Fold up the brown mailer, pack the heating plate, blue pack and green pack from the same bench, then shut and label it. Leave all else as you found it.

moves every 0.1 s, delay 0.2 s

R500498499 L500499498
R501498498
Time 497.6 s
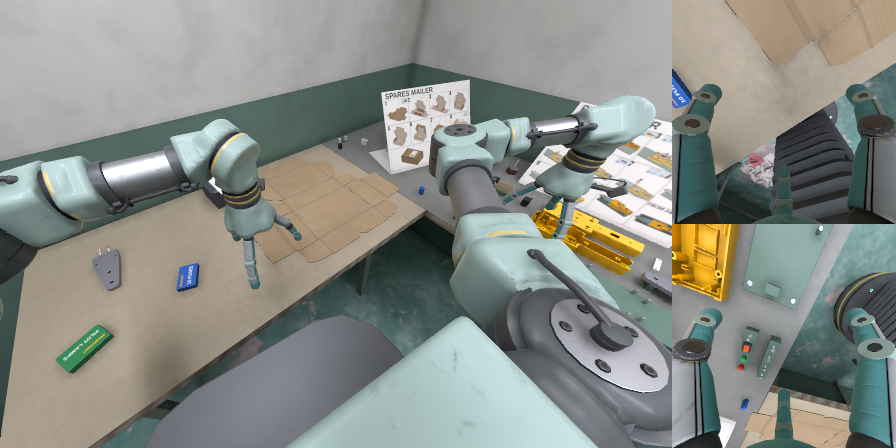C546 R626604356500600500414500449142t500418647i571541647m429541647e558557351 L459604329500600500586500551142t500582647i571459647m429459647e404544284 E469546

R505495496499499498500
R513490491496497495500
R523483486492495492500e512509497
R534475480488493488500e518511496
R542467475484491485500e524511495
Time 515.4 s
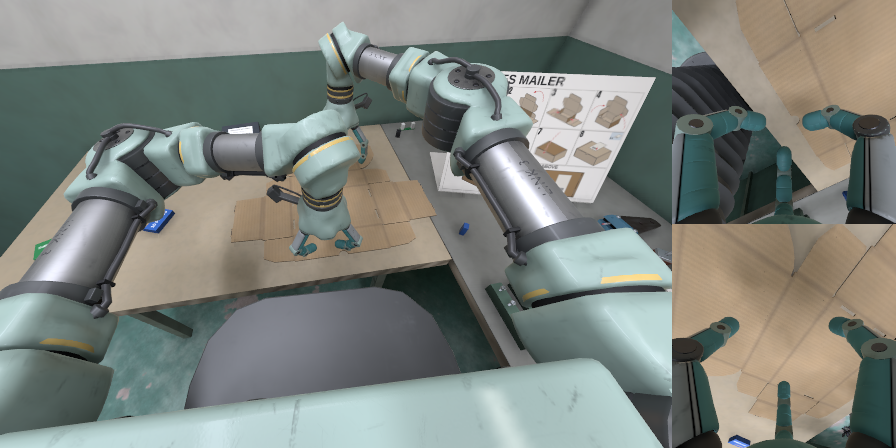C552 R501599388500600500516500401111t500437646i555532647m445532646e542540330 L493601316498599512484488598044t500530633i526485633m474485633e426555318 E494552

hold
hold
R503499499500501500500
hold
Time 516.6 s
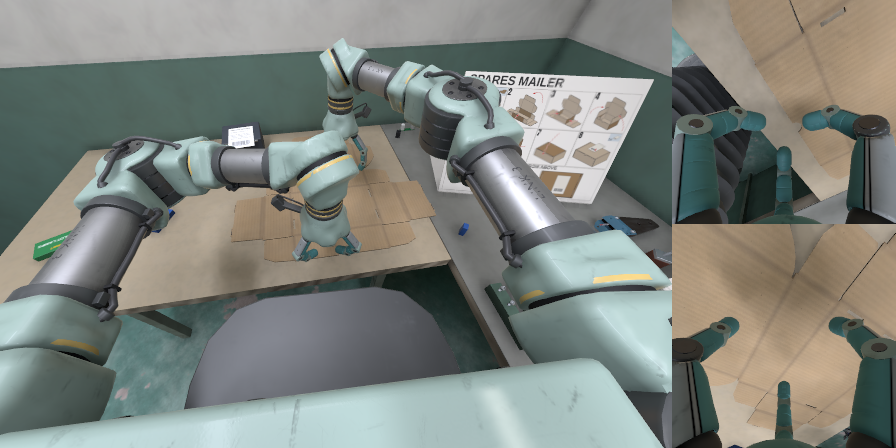C552 R502609389500600500515500401111t500437646i555532647m445532646e543545331 L494611318498599512484488598044t500530633i526485633m474485633e427561318 E494552

hold
hold
hold
R500509498 L500507499
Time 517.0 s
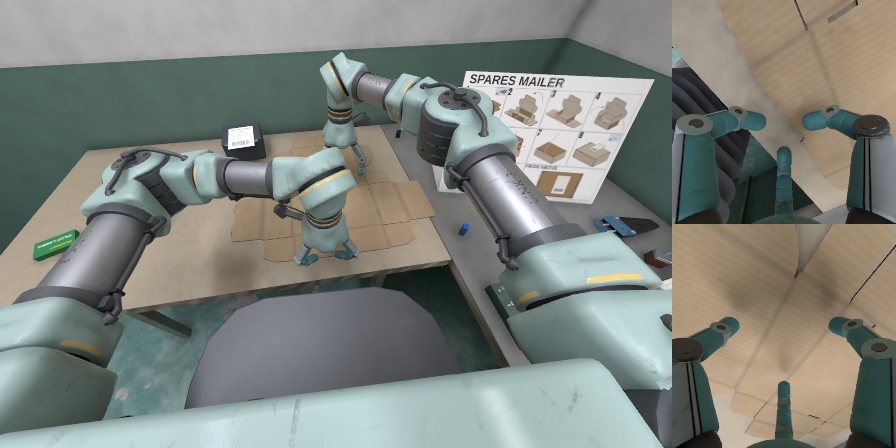C552 R502611389500600500515500401111t500437646i555532647m445532646e543547331 L494613318498599512484488598044t500530633i526485633m474485633e426564318 E494552

R500518498 L500516500
R500522498 L500521500e497509498
R500518498 L500519501e497507498
R500512498 L500512501
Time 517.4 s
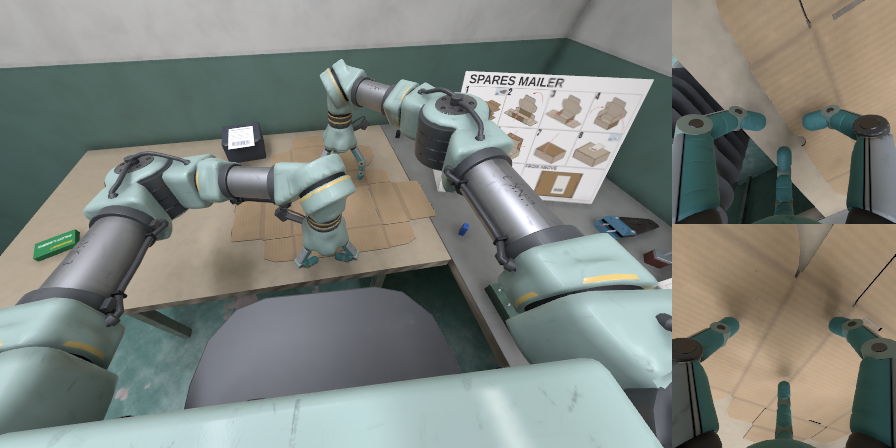C552 R502616389500600500515500401111t500437646i555532647m445532646e543550331 L494618318498599512484488598044t500530633i526485633m474485633e426566317 E494552

R500510497
L499501504
R500510498m499500501 L498501507
Rm499501501 L498500510
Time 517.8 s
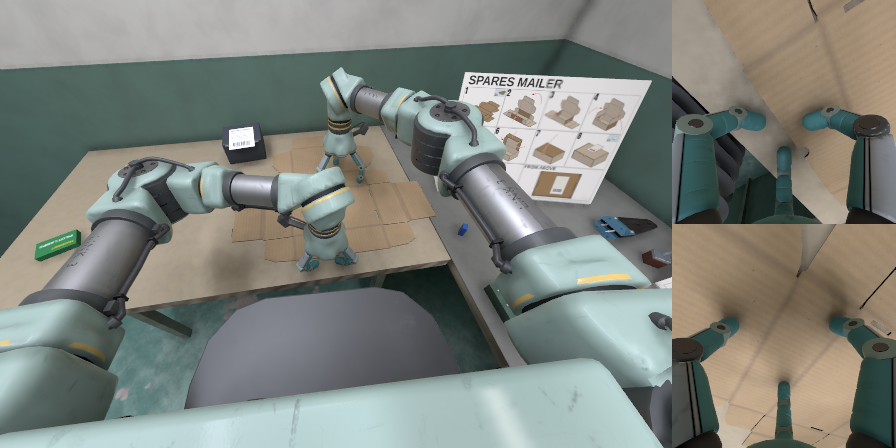C552 R502617390500600500515500401111t500437646i556531646m446531646e542552332 L494621319498599512484488598044t500530633i526485632m474485632e426567318 E494552

Ri499501501 L498500510
L499500508
Rm499501501 Li501500501m499500501
Ri498501501 L500497503
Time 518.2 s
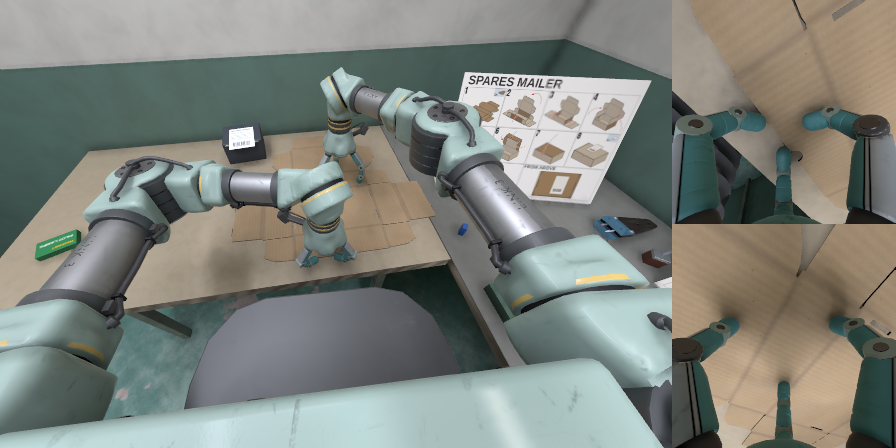C552 R502617390500600500515500401111t500437646i556531646m446531646e541552332 L493621322498599512484488598045t500530633i526483632m474484632e425567318 E494552

L500494502
L500489502i501503500m499503500
Rm498502501 L500484502i501504500
Ri498502501 L500479503m499504500
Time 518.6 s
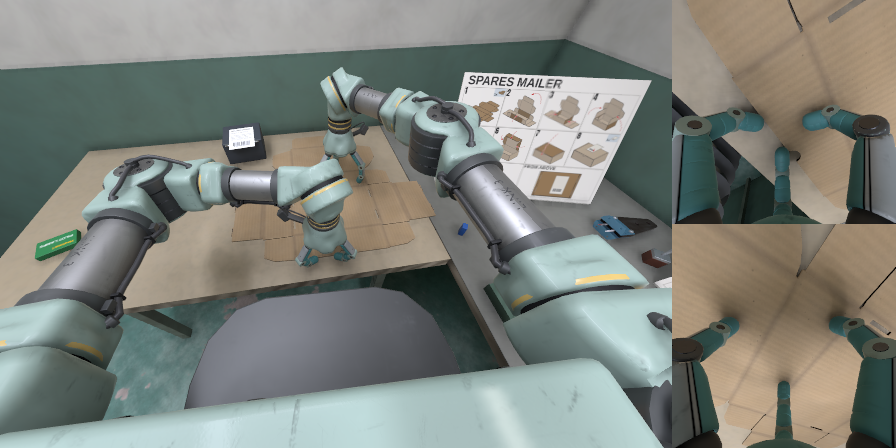C552 R502617390500600499515499401111t500437646i556531646m445531646e541552332 L493620322498599512484488598047t500531633i526482633m474482633e425566318 E494552

Rm498502501 L499474505501500500500i501505499
Rm498502501 L499467507503500500500m499505499
L498460511506500501500
Rm498502501 L498453516508500501500i500506499m499506499
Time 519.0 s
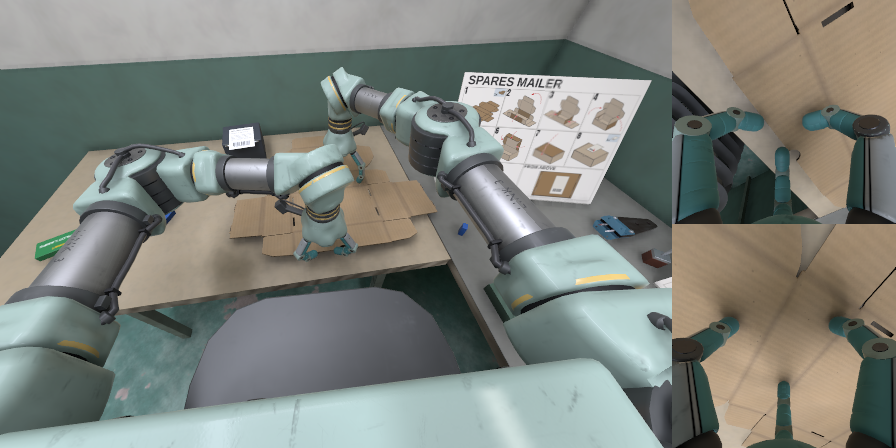C552 R502617390500600499515499401111t500437646i555531646m445531646e541552332 L493612323498599513484487598046t500530633i526482633m474482633e425560319 E494552

Ri498502501 L497450520509500501500
L496448527509500501500i500507499m499507499
Rm499503501 L495448532509500501500
Rm499504501 L494450538510500502500i500508499m499507499
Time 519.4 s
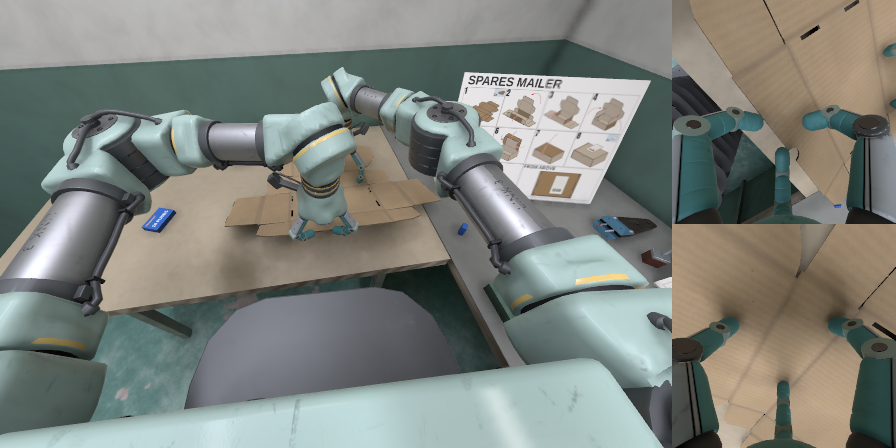C552 R502617390500600499515500401110t500437646i555531647m445530647e541552332 L492596328497598522485478596046t500530633i527483633m474483632e425546319 E494552

Ri499503501 L494454542510500501500m499507500
L493458547509499501500
Rm498505500 L492463551507499501500i499505501
Ri499504501m498506500 L492470549m499503502e501485496
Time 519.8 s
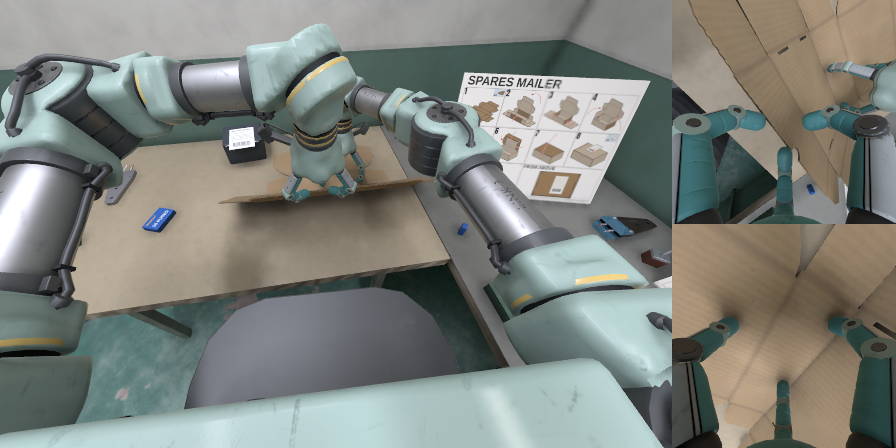C552 R502617390500600500515500401110t500436646i555531647m445530647e541552332 L490579341495595532485468594044t500530633i528487631m474488631e424532317 E494552

L494480540m498501502
Rm498506500 L497495516i500501502m498500503
L501508491501500500500
Ri499504500m498506499 L504522469500500500500i501499503m498499503
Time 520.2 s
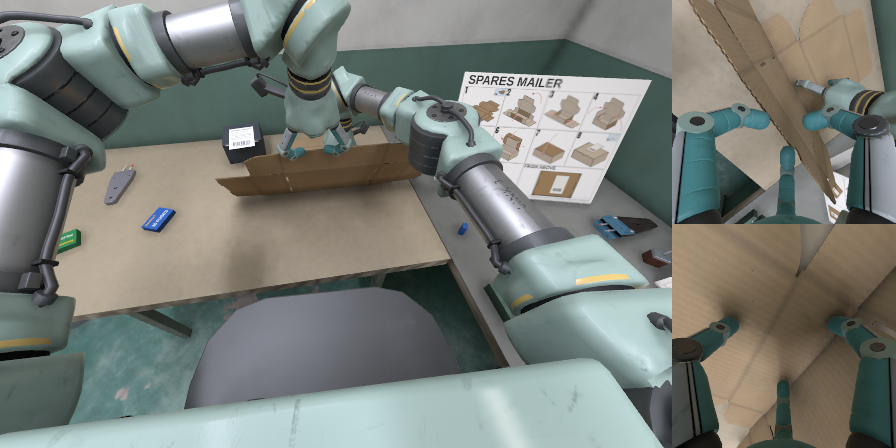C552 R502617390500600499515500401110t500436646i555531647m445530647e541552332 L488569354494594535485465592042t500531633i526490631m474490631e425527316 E494552

Rm498507499 L506532459498500500500m497498503
Ri499505500 L507540458495500499500i501498503m497497503
L507545461492500499500i501497503m497497503
L506548466491500499500i500497503m497496504
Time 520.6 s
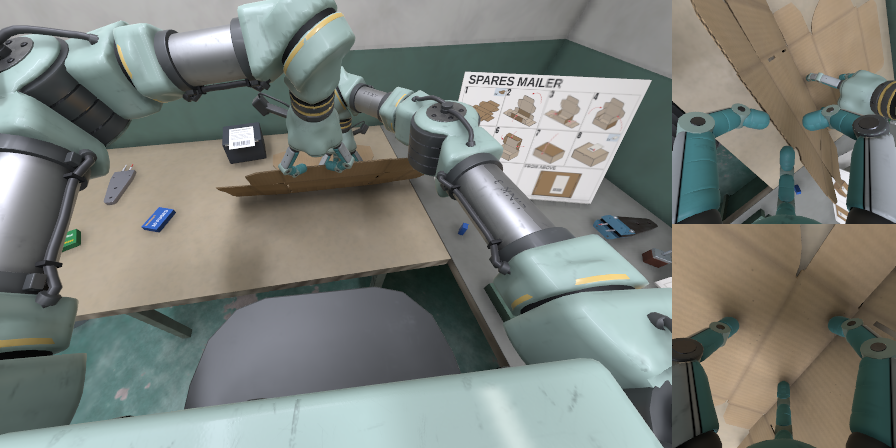C552 R502617390500600500515500401111t500436646i555531647m445532646e541552332 L490577342495594533485466593043t500531633i527489632m474488631e424531317 E494552

L505548471491500499500i500498503m497497503
L504543478492500498500i500500502
L503536484494500498500m497502502
L503525486496500499500
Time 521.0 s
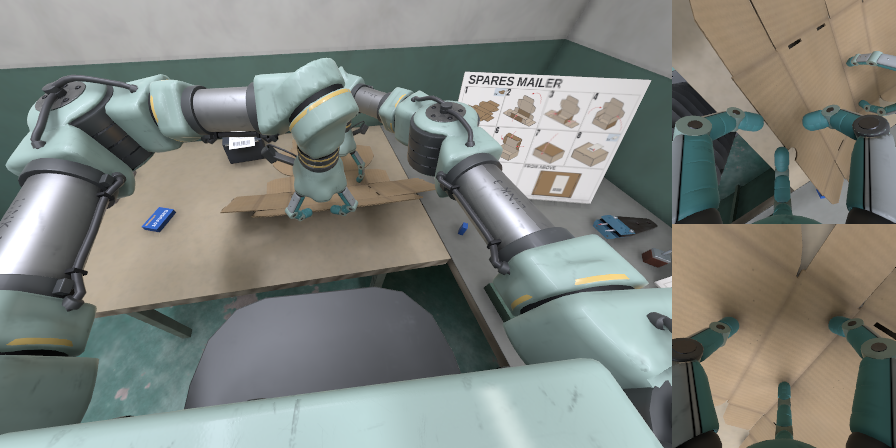C552 R502617390500600500515500401112t500436646i555532647m444533646e541552332 L492593330496597523485477596047t500531633i526481634m474481634e425543319 E494552

L502516486499500500500i500505500m498504501
Rm499503501 L499515483506500501500i500505499m498505500
L495516480512500502500m500503499
L494513483511500502500i500500498m502501498
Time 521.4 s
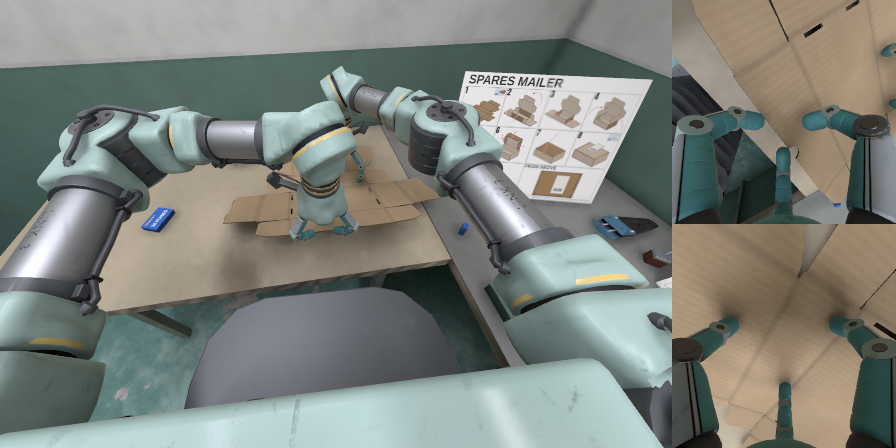C552 R502617390500600499515499401113t500437646i555533646m444534646e541551331 L492601323496597523485476596046t500530633i527486634m471485635e425549319 E494552

Ri498503500m500501501
Li500499499m502499499
hold
R500510497m500501501
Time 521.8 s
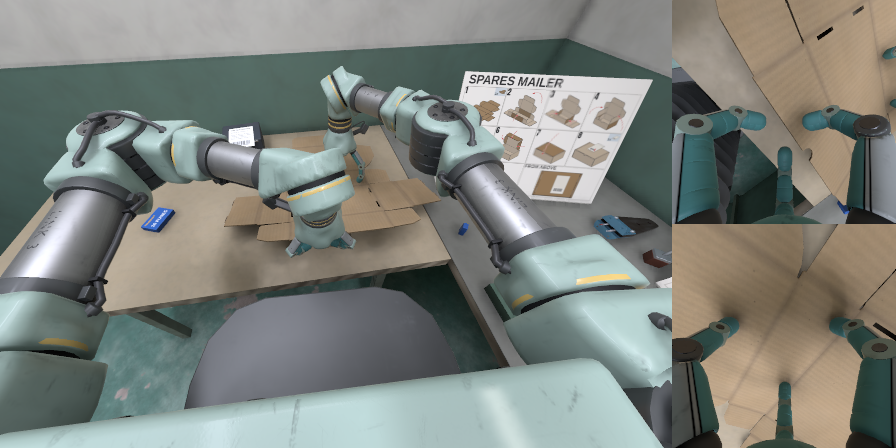C552 R502617390500600499515499401112t500436646i555532646m444534647e541552332 L491604321495595531485469594045t500531633i526485632m473485633e426549319 E494552

Rm500500501
Ri498503501
hold
Rm501500500 L501499501
Ri499502501
Rm501499500
Rm501499501
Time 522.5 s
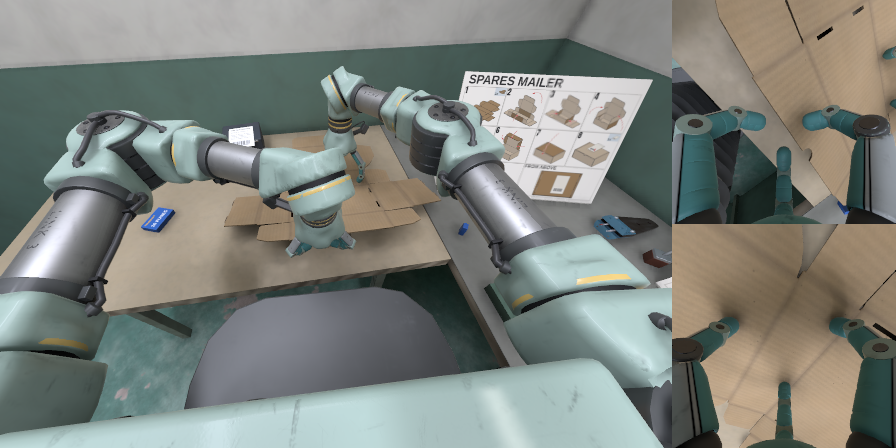C552 R502617390500600499516499401112t500436646i555532646m444533646e541552332 L491604321495595531485469594045t500531633i526485632m474485633e426549319 E494552

Rm502499501
Rm502499502
Ri499502502m502498502 L498501499503500500500
L496504498507500501500e499490500
R500510498501500500500 L493506497511500502500e502482500
Ri498503501 L493507496514500502500e508477500
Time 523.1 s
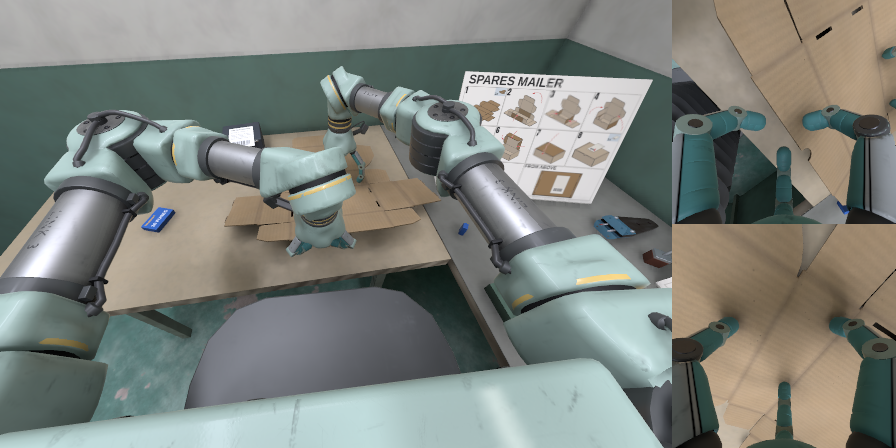C552 R502617390500600499516499401112t500436646i555532647m445533647e541551332 L491604321495595532485467593045t500531633i526485632m474485633e426549319 E494552

L493507500512500502500e506482500
R501511498 L495506506e501487499
Ri498503500 L496504512e495493498
L497504515e492497498
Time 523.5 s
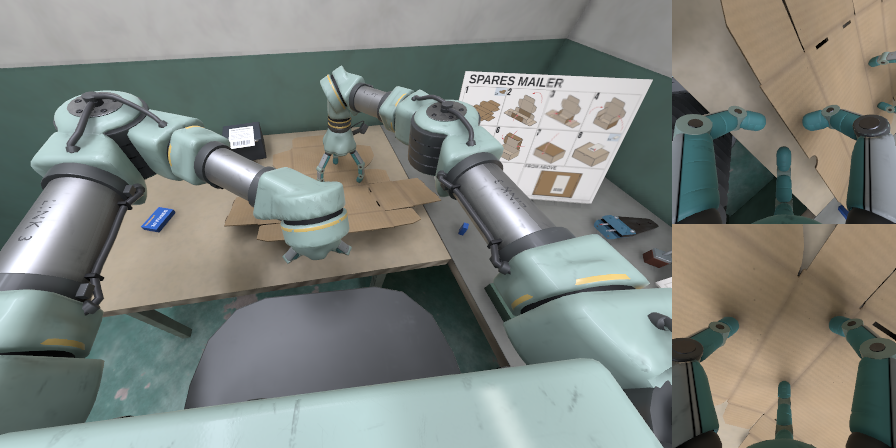C552 R502617390500600499516499401112t500436646i555532647m445532647e541551332 L488607321493589546486454587045t500531633i526485632m474485633e429541319 E494552

R501508498m502498500 L498503512e491499499
R500503498 L499501508
R502495494 L500502502
R505486487 L500505499
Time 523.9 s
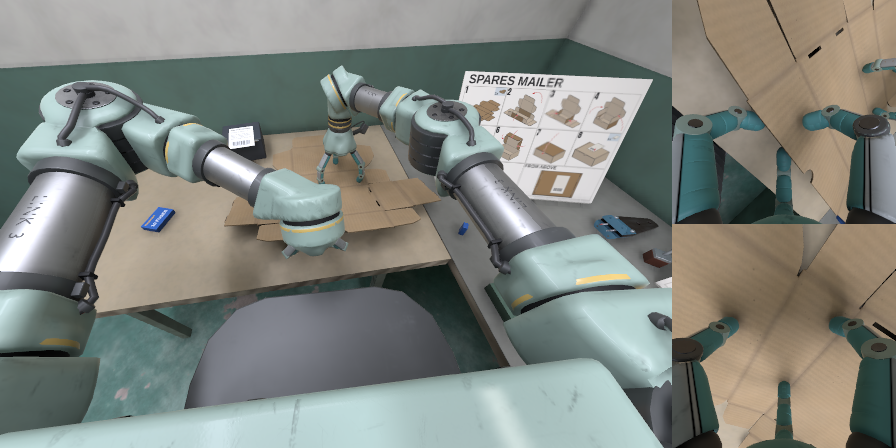C552 R502617390500600499516499401112t500436646i555532647m445532647e541551332 L487608325493588546486453587045t500531633i526485632m474485633e427540319 E494552

R510478480504500501500 L501508497
R514475475507500501500i500498500m500501500 L501509496e501504501
R517478473510500502500i501497499m499501500 L501509495e502501501
R517482471511500502500 L501510496e502499501
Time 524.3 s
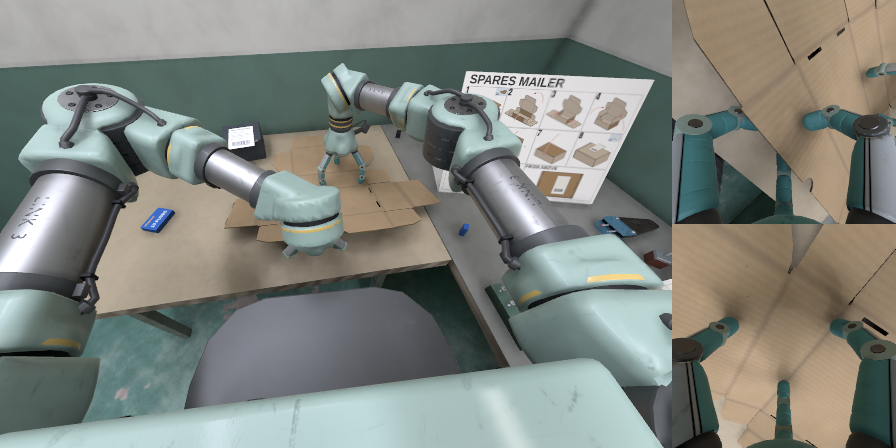C552 R504613385500600502516502401110t500436646i554535647m446530647e554547331 L487611325493588546486453587045t500531633i526485632m474485633e428542318 E494552

R514492467509500502500m499501500 L500512497
R509503463i501500500 L500515498
R505515469 L500513498
R502521480 L500510498
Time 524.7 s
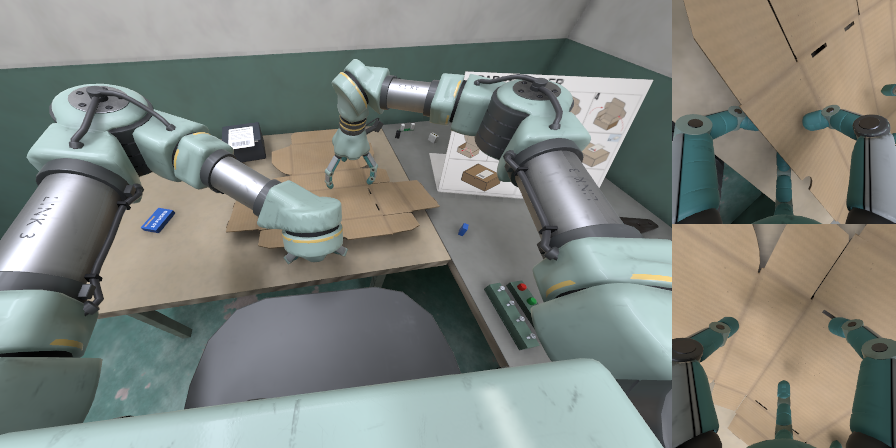C552 R509608375498599514516514402111t500436646i554532646m446531647e571544330 L487615324492588546486453587045t500531633i526485632m474485633e429542319 E494552

R501522491
R500520496
R500516498
R500516499
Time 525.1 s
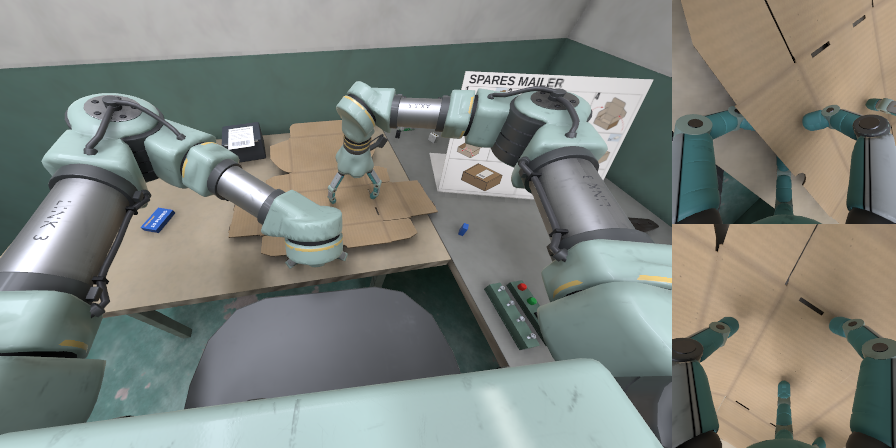C552 R510615369497599514516514402111t500436646i555532646m445532647e574548329 L487618324492588546486453587045t500531633i526485633m474485633e429545319 E494552

R500514499 L499494500
Ri499500501m499500500 L499489502m501501499
L499482506
R501513499i498500502 L498477510i499502499m501502498
